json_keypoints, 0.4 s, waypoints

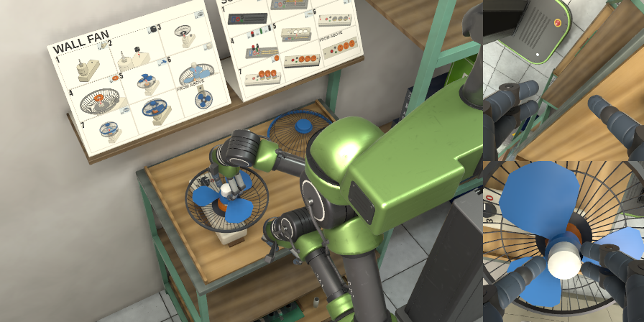R 482 273 1071, -1 0 -100, -95 -30 1, 36, tips 0 -27 145, 12 26 147, -12 25 146. L 262 204 998, 1 -22 -98, 85 51 -11, 51, tips 0 35 146, 12 -34 147, -12 -34 146. Base. Camera -407 675 2354, 57 -29 -77, -47 -88 -1
{"right": {"points": [482.8, 273.2, 1190.8, 508.4, 281.8, 1070.6, 455.0, 265.0, 1071.0], "thumb": [0.0, -27.3, 145.2], "index": [11.5, 26.1, 146.9], "middle": [-11.5, 25.5, 146.4]}, "left": {"points": [261.3, 230.4, 1115.1, 292.4, 222.7, 994.1, 231.8, 186.0, 1001.8], "thumb": [0.0, 34.6, 145.9], "index": [11.5, -33.8, 146.8], "middle": [-11.5, -33.7, 146.4]}, "base": [0.0, 0.0, 0.000]}

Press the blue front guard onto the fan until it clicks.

{"right": {"points": [484.3, 272.5, 1191.0, 501.7, 286.0, 1071.0, 465.5, 260.6, 1071.0], "thumb": [0.0, -21.0, 145.2], "index": [11.5, 19.7, 146.9], "middle": [-11.5, 21.3, 146.5]}, "left": {"points": [261.3, 230.2, 1115.1, 292.7, 222.7, 994.1, 231.8, 185.9, 1001.8], "thumb": [0.0, 34.9, 145.9], "index": [11.5, -34.2, 146.8], "middle": [-11.5, -34.1, 146.4]}}
